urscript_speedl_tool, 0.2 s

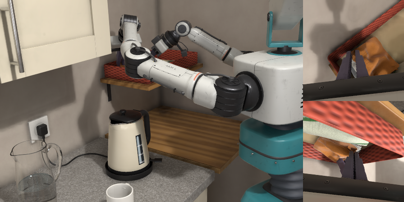R -76 347 1481, -77 62 17, -22 0 -98, 2. L -152 341 1535, -23 73 64, 94 0 35, 12. Base. Camera 672, -1 33 95, 100 4 0

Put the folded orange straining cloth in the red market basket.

speedl(in_tool([0.000, 0.000, 0.000, 0.00, 0.00, 0.00]), a=5) # right
rq_move(245) # right
speedl(in_tool([0.000, 0.000, 0.000, 0.00, 0.00, 0.00]), a=5) # left
rq_move(237) # left
set_base([0.000, 0.000, 0.00])
